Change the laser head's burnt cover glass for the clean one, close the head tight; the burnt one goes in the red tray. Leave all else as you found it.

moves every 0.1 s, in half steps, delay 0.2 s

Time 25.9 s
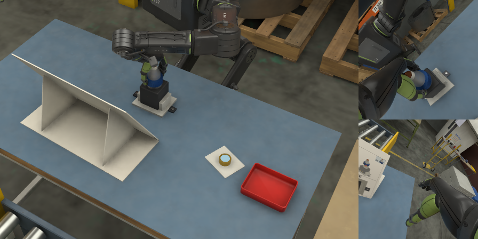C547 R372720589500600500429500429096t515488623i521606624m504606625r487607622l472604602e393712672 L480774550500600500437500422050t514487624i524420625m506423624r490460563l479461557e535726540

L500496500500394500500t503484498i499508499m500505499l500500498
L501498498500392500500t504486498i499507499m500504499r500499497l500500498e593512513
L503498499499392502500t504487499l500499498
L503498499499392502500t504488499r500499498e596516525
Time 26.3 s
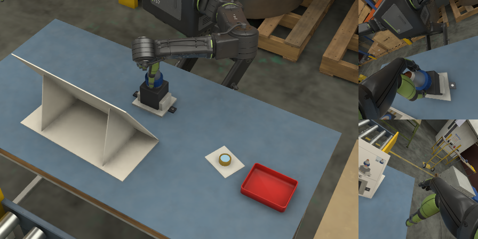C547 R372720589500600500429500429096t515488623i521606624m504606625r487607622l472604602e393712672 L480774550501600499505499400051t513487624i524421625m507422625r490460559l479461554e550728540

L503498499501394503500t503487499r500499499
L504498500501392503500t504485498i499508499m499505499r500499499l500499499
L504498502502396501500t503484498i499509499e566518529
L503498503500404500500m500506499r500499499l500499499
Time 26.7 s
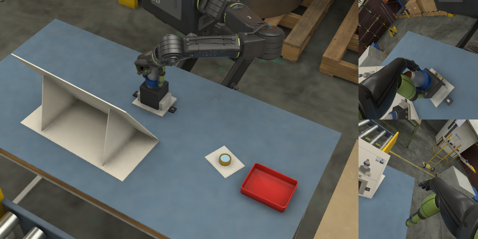C547 R372720589500600500429500429096t515488623i521606624m504606625r487607622l472604602e393712672 L480774549501600499567499426051t514487624i524420625m507422625r490459557l479460552e569731545

L503498503499410502500m500506499r499499499l500499499
L503498503499412502500
L502498505500410500500
L502498505500406500500
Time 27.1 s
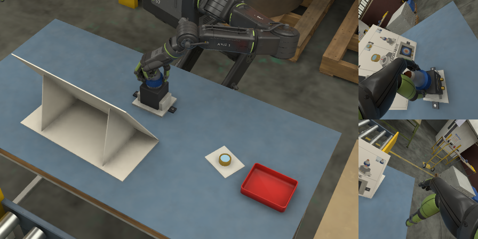C547 R372720589500600500429500429096t515488623i521606624m504606625r487607622l472604602e393712672 L481774549500600500600500499051t515487624i524420625m506422625r490458556l478459551e580734550

L502498505498404499500
L502498505498400499500e435450478
L502498505500398500500
L500498504500396500500
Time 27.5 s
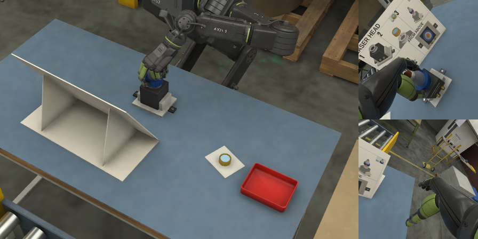C547 R372720589500600500429500429096t515488623i521606624m504606625r487607622l472604602e393712672 L482774549500600500579500562051t514487624i524420625m506422625r490458556l478458551e577729549

L500498504498392499500e383414498
L500498504499392497500
L500498504499390497500e388442511
L500498504499392497500e399454516
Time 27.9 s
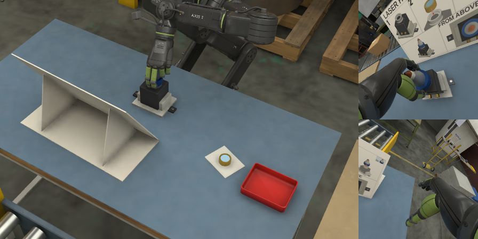C547 R372720589500600500429500429096t515488623i521606624m504606625r487607622l472604602e393712672 L482774549499600501515499599051t515487624i524420625m506422625r489458556l478458551e557716546

L500498504498392499500e413456525
L498498504500392500500e425462526
L498498504500392500500e436464531
L499498502500416500500e455474524
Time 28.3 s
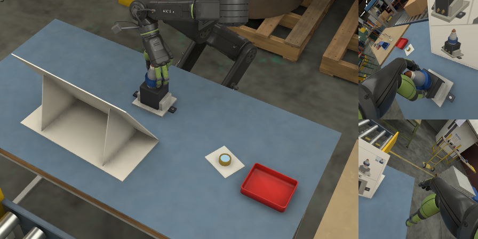C547 R372720589500600500429500429096t515488623i521606624m504606625r487607622l472604602e393712672 L482774550500600500440500580051t515487624i524420625m506422625r489458556l478458551e536705550

L499498502500458500500
L502498501500488500500
Lt504485498r500499500
hold
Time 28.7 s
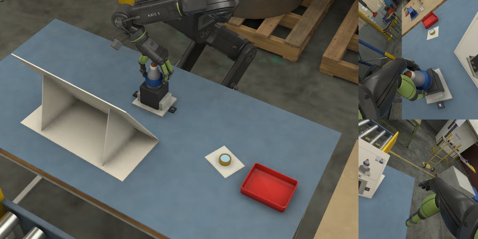C547 R372720589500600500429500429096t515488623i521606624m504606625r487607622l472604602e393712672 L482774551500600500406500534051t515487624i524420625m506422625r489458556l478458551e527699554

Lt502492500i499505500m500503500
Lt499500500i500501500m500500501r500501500
Lt499502500i500498500m500498500
Lt499504500i500496500m500496500
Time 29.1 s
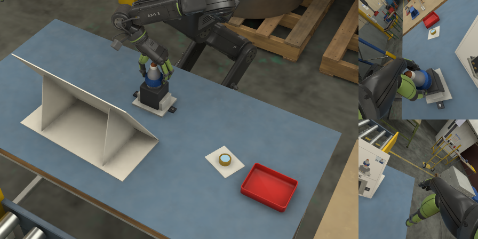C547 R372720590500600500429500429096t515488623i521606624m504606625r487607622l472604602e393712672 L482774551500600500406500534052t516488624i524419625m506422625r490457556l478458551e527700554

Lt500505500i500494500m500493500r500501502l500501501
Lt500504500i500496500r500501506l501502505
Lt500502500r500501505l500501504
Ll501502504
L502498501500524500500t500499500r500500502l501501504
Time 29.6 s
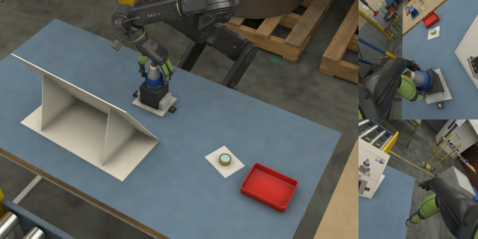C547 R372720589500600500429500429096t515488623i521606624m504606625r487607622l472604602e393712672 L482774550500600500406500534063t515493624i524414625m506416625r490459558l478459552e527700554

L503498499500566500500r500500502l501501504
L504498500500594500500r500500502l500499503
L504498500500604500500r500500502l500500502e562502494
L503498499500606500500r500500502
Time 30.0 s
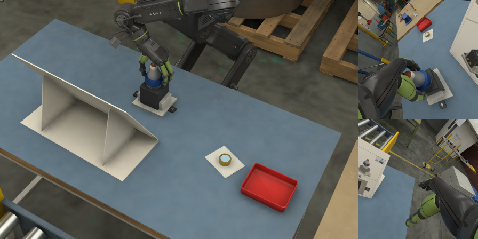C547 R372720589500600500429500429096t515488623i521606624m504606625r487607622l472604602e393712672 L482774550500600500415500553063t515493624i524414625m506415625r490459562l479461558e530700554

L503498499497606501500r500500502
L501498498499606502500r500500502
L501498498500606500500e613576478
L501498498500606500500
